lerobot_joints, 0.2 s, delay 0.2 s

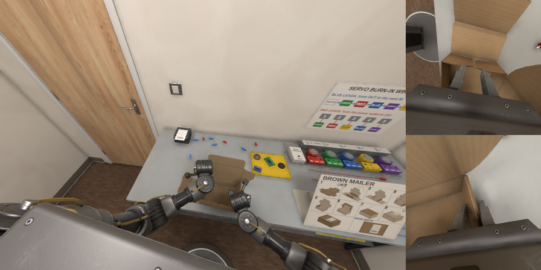R joints 17 13 -68 87 35 -73 36, 472 -101 842, 51 -11 -86, -6 -99 9, 28. L joints 18 0 -45 84 62 -104 74, 448 100 881, 0 0 -100, 100 3 0, 34. Torso joints 943. Base. Camera 127 21 1640, 68 18 -71, 26 -97 0
{"right_j1.pos": 17.2, "right_j2.pos": 13.1, "right_j3.pos": -67.9, "right_j4.pos": 87.2, "right_j5.pos": 35.2, "right_j6.pos": -72.8, "right_j7.pos": 35.7, "right_grip.pos": 25, "left_j1.pos": 18.0, "left_j2.pos": -0.1, "left_j3.pos": -45.3, "left_j4.pos": 83.6, "left_j5.pos": 62.2, "left_j6.pos": -104.2, "left_j7.pos": 73.7, "left_grip.pos": 31, "t1.pos": 942.6, "forward.pos": 0.0, "left.pos": 0.0, "turn_left.pos": 0.0}

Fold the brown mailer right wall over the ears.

{"right_j1.pos": 21.3, "right_j2.pos": 14.4, "right_j3.pos": -77.7, "right_j4.pos": 83.9, "right_j5.pos": 39.5, "right_j6.pos": -72.7, "right_j7.pos": 33.5, "right_grip.pos": 23, "left_j1.pos": 18.0, "left_j2.pos": -0.3, "left_j3.pos": -45.1, "left_j4.pos": 83.4, "left_j5.pos": 62.1, "left_j6.pos": -104.2, "left_j7.pos": 73.7, "left_grip.pos": 31, "t1.pos": 942.5, "forward.pos": 0.0, "left.pos": 0.0, "turn_left.pos": 0.0}
